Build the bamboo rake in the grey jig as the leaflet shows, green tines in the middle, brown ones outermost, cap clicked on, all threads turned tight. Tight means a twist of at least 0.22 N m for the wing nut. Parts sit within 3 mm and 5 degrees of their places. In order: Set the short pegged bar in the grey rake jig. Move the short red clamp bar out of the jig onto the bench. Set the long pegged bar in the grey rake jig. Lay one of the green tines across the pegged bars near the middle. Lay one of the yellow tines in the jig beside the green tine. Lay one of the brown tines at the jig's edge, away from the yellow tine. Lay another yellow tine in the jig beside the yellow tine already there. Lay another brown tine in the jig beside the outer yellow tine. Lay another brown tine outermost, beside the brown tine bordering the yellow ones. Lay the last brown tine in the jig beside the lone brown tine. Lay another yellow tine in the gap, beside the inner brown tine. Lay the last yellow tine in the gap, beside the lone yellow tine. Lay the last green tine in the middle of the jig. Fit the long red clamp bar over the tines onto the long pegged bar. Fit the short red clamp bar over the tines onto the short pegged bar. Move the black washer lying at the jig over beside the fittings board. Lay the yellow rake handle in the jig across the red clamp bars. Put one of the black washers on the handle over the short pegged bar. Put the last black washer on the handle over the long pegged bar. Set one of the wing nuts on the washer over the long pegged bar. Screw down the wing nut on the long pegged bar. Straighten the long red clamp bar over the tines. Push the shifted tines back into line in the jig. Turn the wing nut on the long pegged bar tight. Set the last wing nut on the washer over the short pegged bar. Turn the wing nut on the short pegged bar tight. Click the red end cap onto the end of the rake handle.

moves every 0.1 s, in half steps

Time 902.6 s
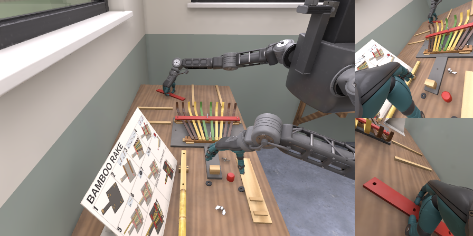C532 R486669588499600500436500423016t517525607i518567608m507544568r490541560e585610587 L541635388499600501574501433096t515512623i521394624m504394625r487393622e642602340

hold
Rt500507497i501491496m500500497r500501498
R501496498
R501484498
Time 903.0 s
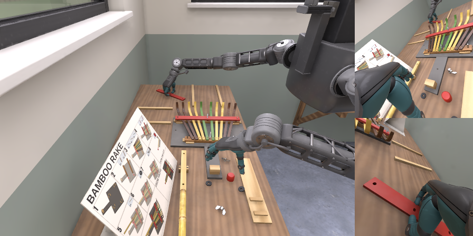C532 R487669588500600500436500423016t517525607i518567608m506544564r490542557e585610588 L541635388499600501574501433096t515512623i521394624m504394625r487393622e642602340

R500464500m500501498r500501499
R500444500e509478522
R505426485500498500500
R516412459500494500500
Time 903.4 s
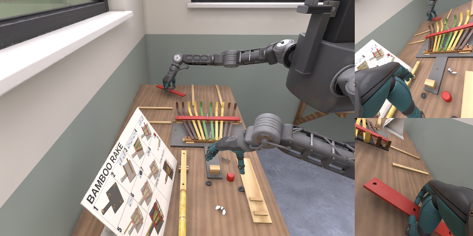C532 R487658587499600500436500423016t517525607i518567608m506545562r490543556e587606592 L541635388499600501574501433096t515512623i521394624m504394625r487393622e642601340

R529418425500490500500
R541440397498486499500
R547466381498484499500
R552482372498482499500
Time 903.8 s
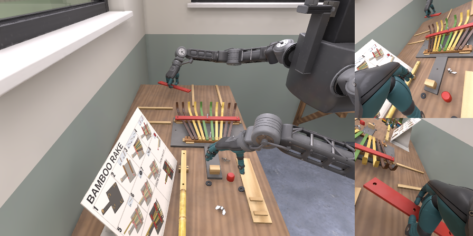C532 R494645568499600501443500418016t517525607i518567608m506545562r490543556e594606598 L541635388499600501574501433096t515512623i521394624m504394625r487393622e642601340

R553492370498480499500e511510505
R553498370498480499500e501508498
R550500371498482499500e494510490
R550500371498482499500
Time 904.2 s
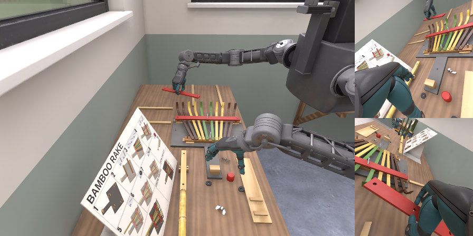C532 R505644541499600500455500411016t517525607i518567608m506545562r490543556e595608598 L541635388499600501574501433096t515512623i521394624m504394625r487393622e641602340

R550502371498482499500
R552500372500482500500
R552500372500482500500
R550498371500482500500
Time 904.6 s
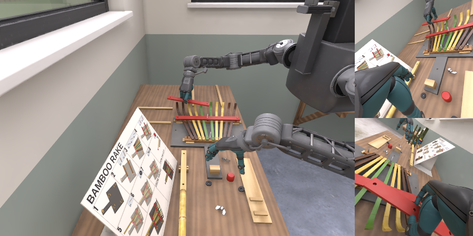C532 R515645515499600500466500406016t517525607i518567608m506545562r490543556e590612592 L541635388499600501574501433096t515512623i521394624m504394625r487393622e641602340

R550500371498482499500
R550498371498482499500e463514441
R552500372498482499500e463512436
R552498372500482500500
